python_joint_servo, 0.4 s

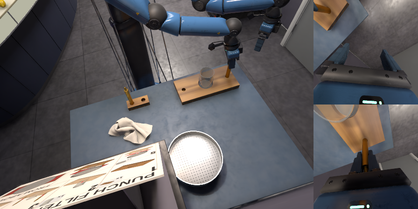R joints -52 39 42 1 -72 -3, 449 263 127, 10 14 -99, -82 58 0, 19. L joints 30 16 89 0 -105 -12, 470 442 172, 0 0 -100, -31 95 0, 94. Torso joints 845. Base. Camera 840 -360 886, -49 21 -84, 58 80 -13
right.servo_j([-0.910, 0.683, 0.740, 0.010, -1.251, -0.049])
right.gripper.move(0.019)
left.servo_j([0.526, 0.273, 1.556, 0.002, -1.827, -0.211])
left.gripper.move(0.094)
torso.move(0.845)
base.move(0.000, 0.000, 0.000)

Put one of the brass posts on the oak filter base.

right.servo_j([-0.909, 0.695, 0.686, 0.009, -1.211, -0.050])
right.gripper.move(0.009)
